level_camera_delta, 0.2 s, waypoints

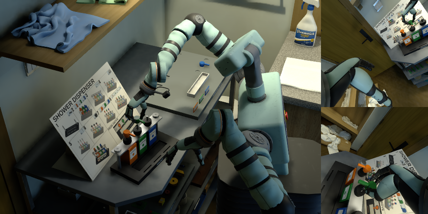R -115 1144 1405, -1 100 0, -91 0 -42, 18, tips 15 25 104, 20 55 105, 4 56 104. L 56 1015 1030, 0 100 0, 99 0 -15, 81, tips 13 10 103, 18 -89 104, 3 -90 105. Base. Camera 1329, -1 61 79, 100 2 0

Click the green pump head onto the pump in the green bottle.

R500500501500500500485t503531485i497485495m500485493 L500500500500500500500 B500500500
